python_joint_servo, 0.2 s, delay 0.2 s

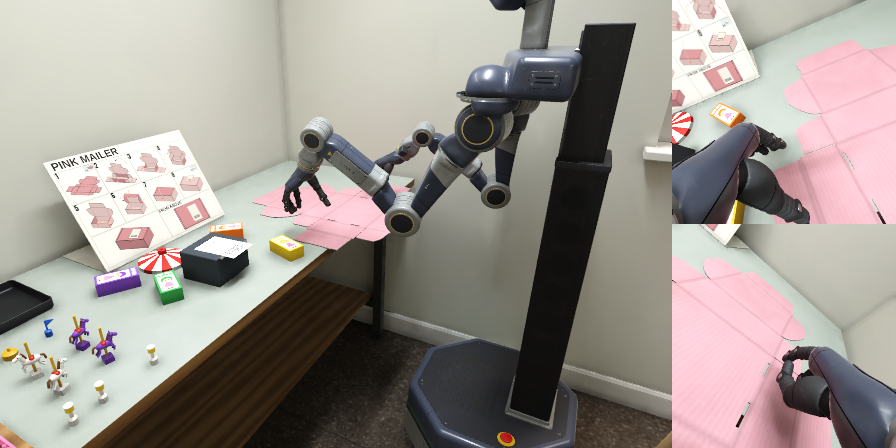R joints 26 10 -40 116 -3 -81 13, 473 -143 822, 11 1 -99, 99 3 11, 0, tips 33 78 95, 29 110 122, 6 40 64, -10 38 59, -22 37 55. L joints -2 39 18 92 6 -108 1, 530 215 875, -21 -30 -93, -97 -8 24, 86, tips 15 2 126, 21 -95 127, 4 -101 126, -12 -102 122, -28 -102 103. Torso joints 514. Base. Camera -108 1184 1324, 46 -79 -41, -87 -49 -2
right.servo_j([0.462, 0.175, -0.702, 2.019, -0.055, -1.413, 0.234])
right.gripper.move(0.000)
right.move_thumb(0.033, 0.078, 0.095)
right.move_index(0.029, 0.110, 0.122)
right.move_middle(0.006, 0.040, 0.064)
right.move_ring(-0.010, 0.038, 0.059)
right.move_little(-0.022, 0.037, 0.055)
left.servo_j([-0.039, 0.682, 0.309, 1.608, 0.096, -1.885, 0.013])
left.gripper.move(0.086)
left.move_thumb(0.015, 0.002, 0.126)
left.move_index(0.021, -0.095, 0.127)
left.move_middle(0.004, -0.101, 0.126)
left.move_ring(-0.012, -0.102, 0.122)
left.move_little(-0.028, -0.102, 0.103)
torso.move(0.514)
base.move(0.000, 0.000, 0.000)

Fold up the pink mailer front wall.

right.servo_j([0.296, -0.132, -0.860, 2.041, -0.534, -1.067, 0.484])
right.move_thumb(0.032, 0.078, 0.094)
right.move_index(0.029, 0.109, 0.122)
right.move_middle(0.006, 0.040, 0.065)
left.servo_j([-0.031, 0.863, 0.444, 1.393, 0.151, -1.973, 0.168])
left.gripper.move(0.085)
left.move_thumb(0.015, 0.003, 0.125)
left.move_index(0.021, -0.099, 0.125)
left.move_middle(0.004, -0.097, 0.125)
left.move_ring(-0.012, -0.096, 0.122)
left.move_little(-0.028, -0.097, 0.106)
